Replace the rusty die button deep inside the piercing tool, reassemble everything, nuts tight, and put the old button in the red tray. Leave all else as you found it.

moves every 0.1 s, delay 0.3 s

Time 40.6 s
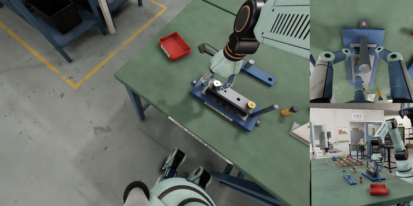C569 R559617318500600498592501539041t500475647i521513647m464506648e554514240

R482500469t500512497m501502500
R469500498
R470501523t500501500i496493499
R494501532i496485498
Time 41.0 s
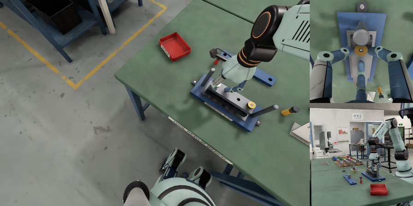C569 R562617309499600500592501539038t500474647i524521648m479512646e553512233

R524499527i498495499
R535500506i500498500m512505499
R528501480m515503498
R503500465t500502499m505500499
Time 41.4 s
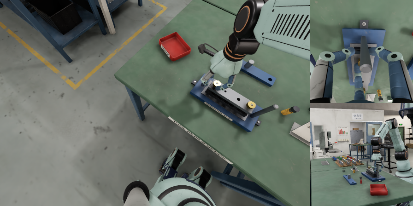C569 R559616317500600498592501539041t500475647i521513646m465506648e554514240

R481500469t500512497m501500500
R469500498m499500500
R471501524t500501499i495493498
R494501532i495485497m499500500
